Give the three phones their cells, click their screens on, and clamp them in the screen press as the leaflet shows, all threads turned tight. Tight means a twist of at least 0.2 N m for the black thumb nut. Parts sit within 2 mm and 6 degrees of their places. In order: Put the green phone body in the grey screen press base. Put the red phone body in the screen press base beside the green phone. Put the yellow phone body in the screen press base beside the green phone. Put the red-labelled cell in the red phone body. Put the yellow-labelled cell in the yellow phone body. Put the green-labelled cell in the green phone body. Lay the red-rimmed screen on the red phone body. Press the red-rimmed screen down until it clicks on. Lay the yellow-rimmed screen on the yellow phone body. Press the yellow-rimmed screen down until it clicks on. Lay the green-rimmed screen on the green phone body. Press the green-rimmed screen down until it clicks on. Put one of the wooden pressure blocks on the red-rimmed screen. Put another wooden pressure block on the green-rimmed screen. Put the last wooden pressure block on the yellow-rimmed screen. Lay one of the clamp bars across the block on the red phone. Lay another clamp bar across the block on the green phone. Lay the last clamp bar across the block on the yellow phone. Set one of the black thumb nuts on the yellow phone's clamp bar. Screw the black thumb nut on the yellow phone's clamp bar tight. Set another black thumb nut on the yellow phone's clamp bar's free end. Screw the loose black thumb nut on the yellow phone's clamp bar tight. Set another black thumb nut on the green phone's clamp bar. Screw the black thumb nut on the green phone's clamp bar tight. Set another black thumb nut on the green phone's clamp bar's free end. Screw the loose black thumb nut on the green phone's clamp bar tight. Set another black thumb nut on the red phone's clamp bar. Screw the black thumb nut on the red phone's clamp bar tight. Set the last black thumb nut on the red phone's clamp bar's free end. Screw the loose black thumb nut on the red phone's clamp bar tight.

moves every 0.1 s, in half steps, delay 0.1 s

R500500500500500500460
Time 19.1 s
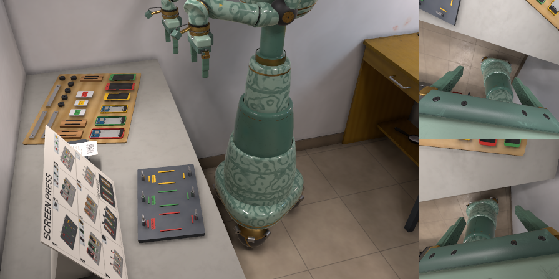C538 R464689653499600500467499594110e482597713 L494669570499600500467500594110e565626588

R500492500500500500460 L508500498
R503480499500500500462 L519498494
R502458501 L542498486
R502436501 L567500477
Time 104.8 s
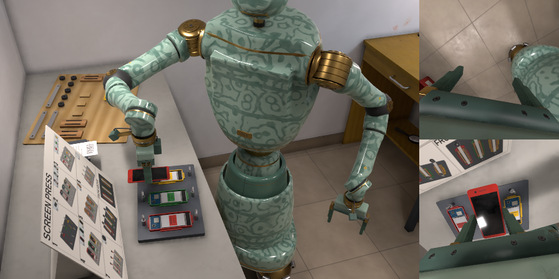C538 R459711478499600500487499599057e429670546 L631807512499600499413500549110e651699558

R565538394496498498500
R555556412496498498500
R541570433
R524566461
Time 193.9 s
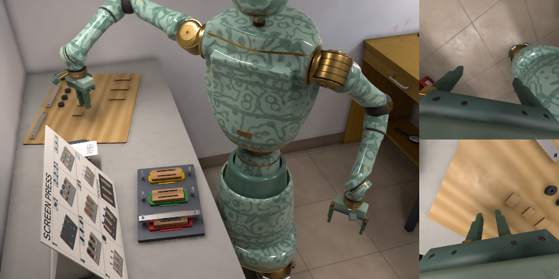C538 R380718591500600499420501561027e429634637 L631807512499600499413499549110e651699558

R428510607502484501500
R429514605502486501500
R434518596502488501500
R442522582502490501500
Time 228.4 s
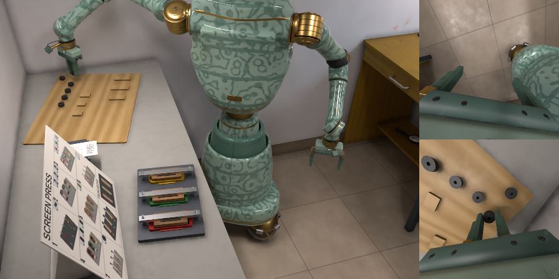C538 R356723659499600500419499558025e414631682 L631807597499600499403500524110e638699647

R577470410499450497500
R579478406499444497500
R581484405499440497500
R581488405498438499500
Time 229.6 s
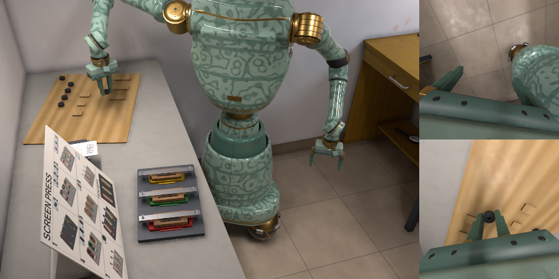C538 R405715601500600501432501427025e404636669 L631807597499600499403500524110e638699647

R573500412498424499500
R572498414498424499500
R572498414500426500500
R572500414500426500500
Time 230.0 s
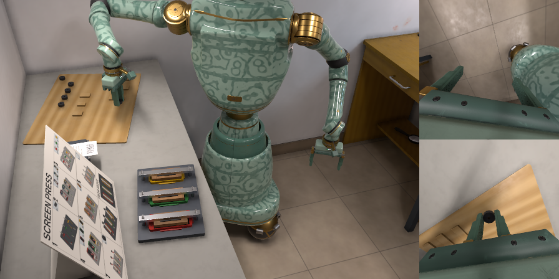C538 R421715582500600501482501402025e397649650 L631807597499600499403500524110e638699647

R573502412498424499500
R573500412498424499500e505562382
R573500412500426500500
R574500410500428500500
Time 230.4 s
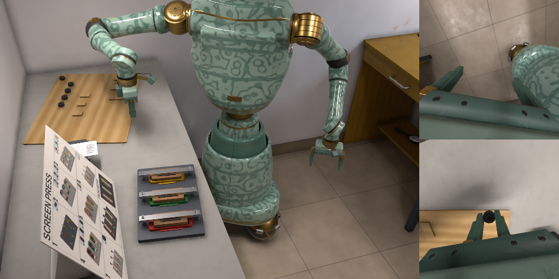C538 R434715566500600501530501405025e397661631 L631807597499600499403500524110e638699647

R576500411498428499500
R577500410498430499500
R577502410498432499500
R578502408498432499500
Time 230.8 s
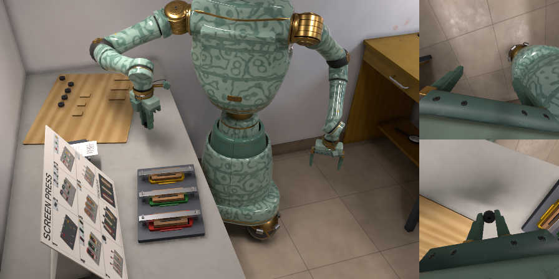C538 R450715547499600501574501433025e405670605 L631807597499600499403500524110e638699647

R578502408498434499500
R579502406498438499500
R579504404498444499500
R580506403496448498500
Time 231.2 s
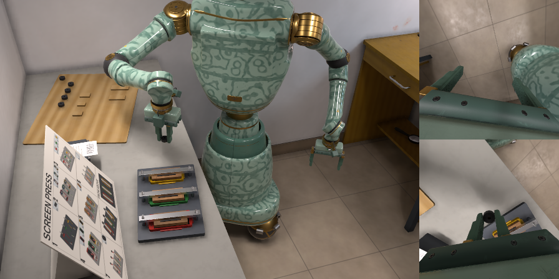C538 R469716524499600501598501480025e426675579 L631807597499600499403500524110e638699647

R579506404496452498500
R568508417496460500500
R555512432497470501500
R535516457498482499500
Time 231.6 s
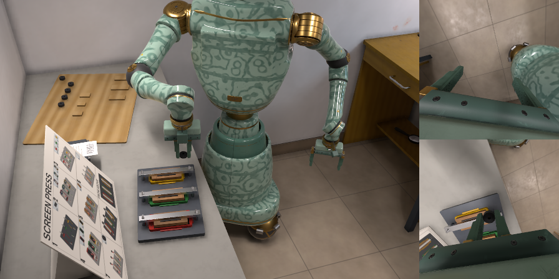C538 R483717508499600501600501508025e443676569 L631807597499600499403500524110e638699647

R517518477498492499500
R502514492
hold
R499500502
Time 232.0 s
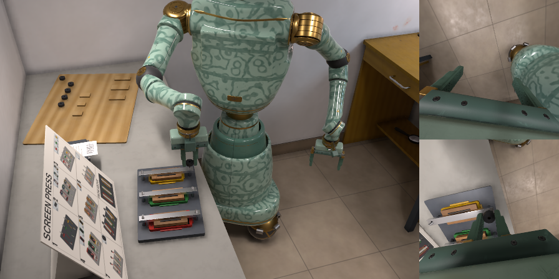C538 R487720504499600500599501515025e452677566 L631807597499600499403500524110e638699647

hold
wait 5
R500502500498500499500
R499504497498496499500
R499506497498474499500
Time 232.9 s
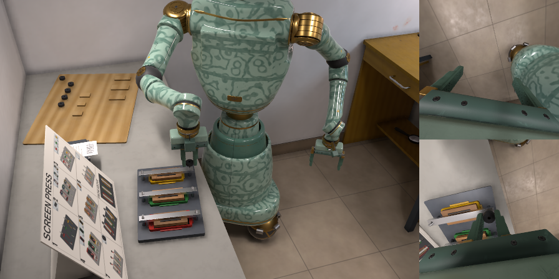C538 R487721504499600500599501514025e452678566 L631807597499600499403499524110e638699647

R500506500500448500500
R501506503499436502500
R500506500499434502500
R500502500500434500500
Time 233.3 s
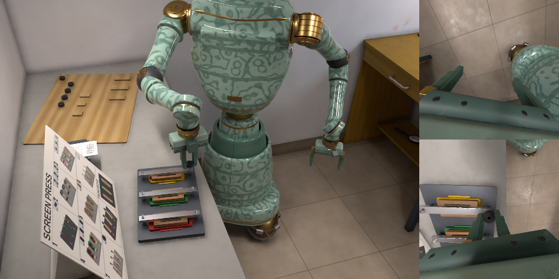C538 R487722504499600499590501544025e452679566 L631807597499600499403499524110e638699647

R500500500500440500500
R500500500500462500500
R500500500500486500500
hold
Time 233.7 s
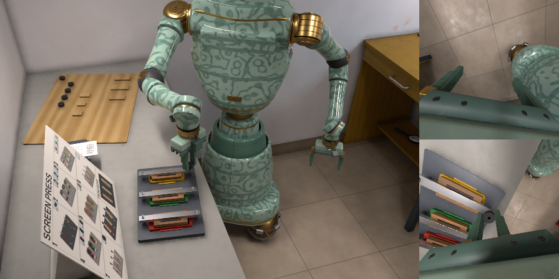C538 R487722503499600499564501576025e453680567 L631807597499600499403499524110e638699647

hold
R500502500500516500500
R502506501500536500500e504508502
R500504500498566499500
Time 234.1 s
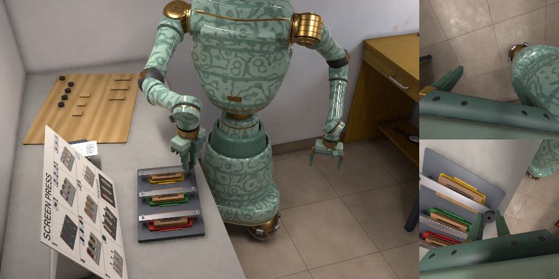C538 R487723504499600499567501574025e453680567 L631807597499600499403499524110e638699647

R500502500498594499500
R500502500498610499500
R500502500498612499500
R500502500498610499500
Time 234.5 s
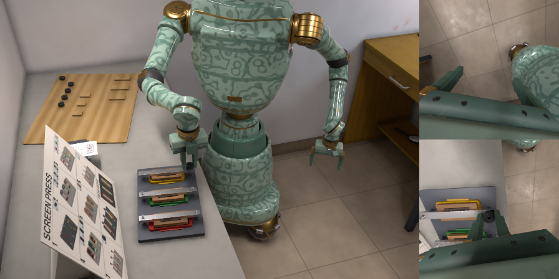C538 R487723504499600499599501511025e452680567 L631807597499600499403500524110e638699647

R502502501498610499500
R502502501499612497500
R502502501499612497500
R502502501499612497500
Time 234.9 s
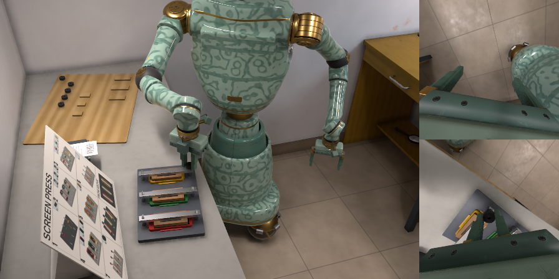C538 R487723504499600499576500435025e451677566 L631807597499600499403500524110e638699647

R502502501499612497500
R502502501498610499500
R502502501498610499500e497496501
R502502501498612499500
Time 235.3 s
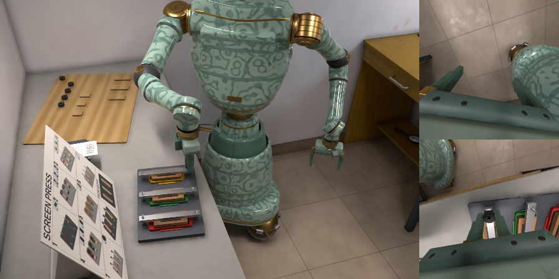C538 R487723504499600499504499400025e450675566 L631807597499600499403500524110e638699647

R502502501498612499500
R502502501496612498500
R502502501496610498500
R502502501498610499500
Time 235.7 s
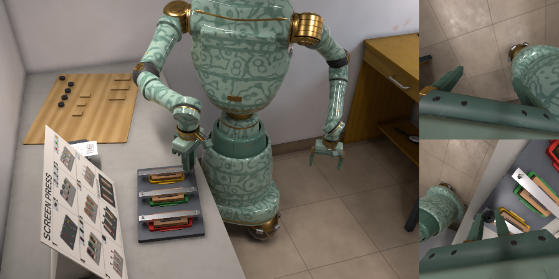C538 R487723504499600499437499422025e449674565 L631807597499600499403499524110e638699647

R502502501500612500500
R502502501498612499500
R502502501498612499500
R502502501500612500500
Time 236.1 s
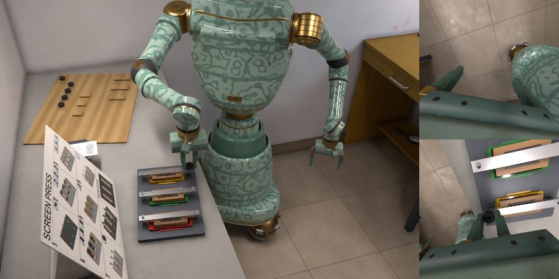C538 R487723504499600499400499492025e448671565 L631807597499600499403500524110e638699647

R502502501501612498500
R502502501499610497500
R502502501498610499500
R502502501498612499500
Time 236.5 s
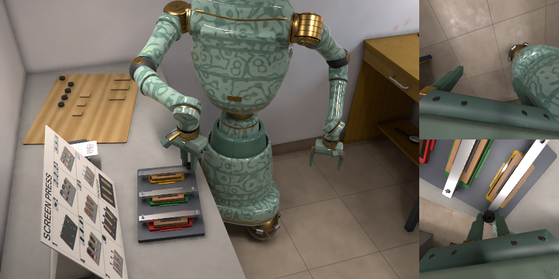C538 R487723504499600499426500567025e447668564 L631807597499600499403499524110e638699647

R502502501498602499510
R502502501498550499508
R500500500498490499500
R497498501500438500500
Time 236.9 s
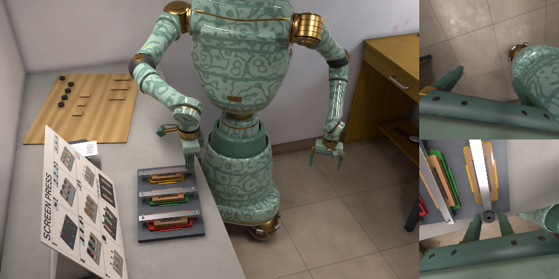C538 R487724504499600499481500598035e447665564 L631807597499600499403499524110e638699647

R499498502500406500500
R502500501500390500500
R500498500500388500500
R500500500500390500500
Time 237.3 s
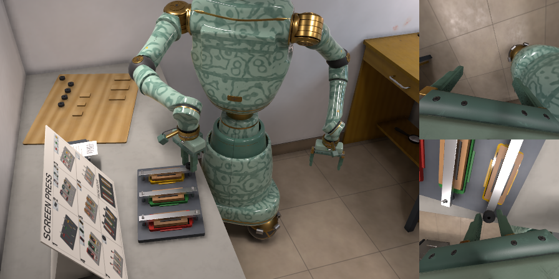C538 R487723504499600499429500570033e447668564 L631807597499600499403499524110e638699647

R500500500499390502500
R500500500499388502500
R500498500502388501500
R500498500502390501500
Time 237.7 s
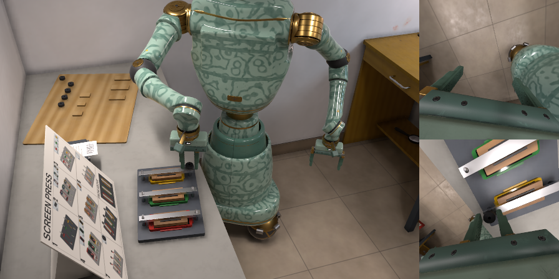C538 R487724504499600498400499496033e447671565 L631807597499600499403499524110e638699647

R500500500499390502500
R500500500499390502500
R499498502500388500500
R500500500500388500500
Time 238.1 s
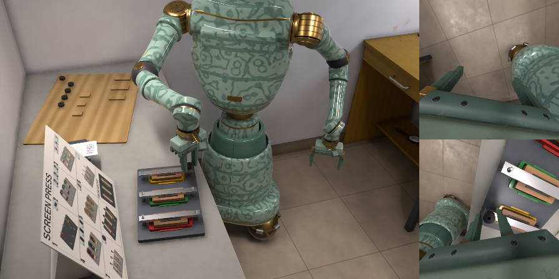C538 R487723503499600499442498419033e449674566 L631807597499600499403499524110e638699647

R500500500499390502500
R502500501499390502500
R502498501502388501500
R499500502502388501500
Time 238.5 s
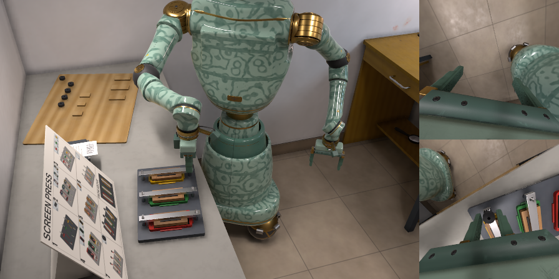C538 R487724504500600499520499402033e450676566 L631807597499600499403499524110e638699647

R497498501499390502500
R500500500499390502500
R500500500500388500500
R500500500500388500500
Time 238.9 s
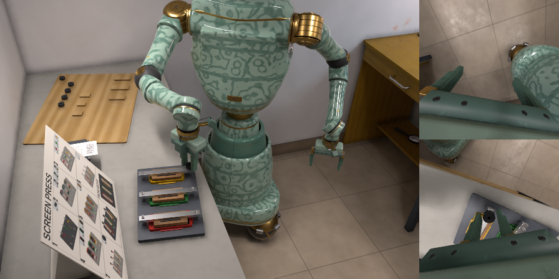C538 R487724504499600499585500447033e451678566 L631807597499600499403500524110e638699647

R500498500500390500500
R502498501499390502500
R500500500499390502500e510516503
R499500502500388500500
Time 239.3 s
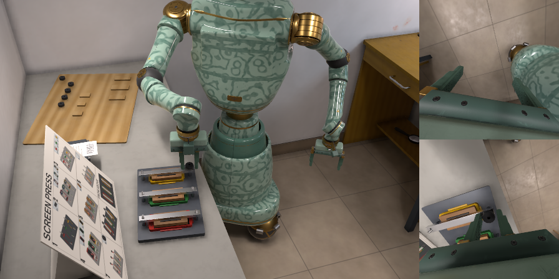C538 R487723503499600499599501516033e452680567 L631807597499600499403499524110e638699647

R499500502500396500500
R500498500500434500500
hold
hold
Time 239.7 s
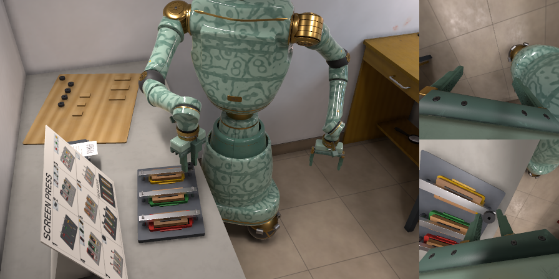C538 R487724504500600499566501575033e454682567 L631807597499600499403499524110e638699647

hold
R499500502500546500489
R500500500500592500500
R500498500500612500500
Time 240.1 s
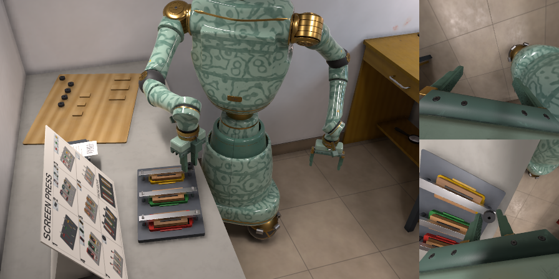C538 R487723504500600499580501560024e453681567 L631807597499600499403499524110e638699647

R500498500500614500500
R500498500498614499497
R500498500498614499500
R500498500500614500500
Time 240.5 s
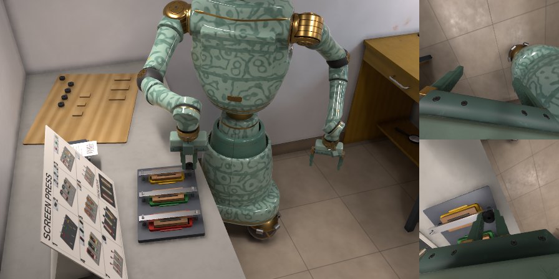C538 R487723504499600499600501491024e452680567 L631807597499600499403499524110e638699647

R502498501500616500500
R502498501498614499500
R502498501499614497500
R502498501499614497500e498496499
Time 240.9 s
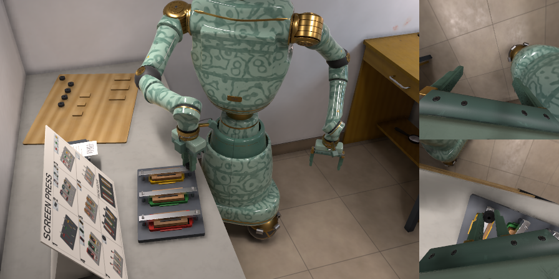C538 R487723504499600499560500420024e450677566 L631807597499600499403500524110e638699647

R502498501500614500500
R502498501500614500500
R502498501498614499500
R502498501498614499500
